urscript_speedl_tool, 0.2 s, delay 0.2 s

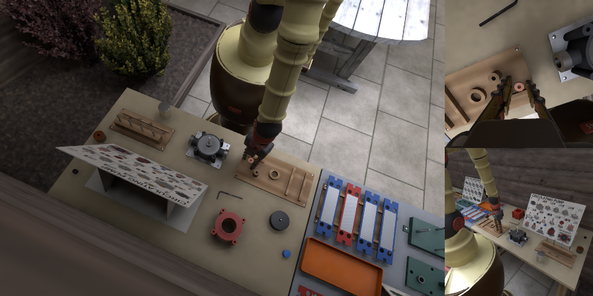R 193 927 379, 0 100 0, -73 0 68, 32. Base. Camera 1756, 8 91 42, 100 -8 0

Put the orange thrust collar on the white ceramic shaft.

speedl(in_tool([0.002, -0.001, 0.000, 0.01, 0.04, 0.00]), a=5)
rq_move(232)
set_base([0.000, 0.000, 0.00])
